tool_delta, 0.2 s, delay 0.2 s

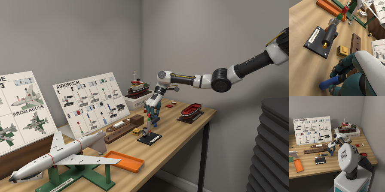R 57 484 1090, 0 100 0, -68 0 -73, 9, tips 15 33 124, 24 59 125, 7 56 125, -11 43 56, -22 42 51. Base. Camera 538, 0 31 95, 100 0 0

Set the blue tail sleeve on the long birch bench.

R500500502500500500517t500492500i499508500m500512500r501497503l500498504 B500500500
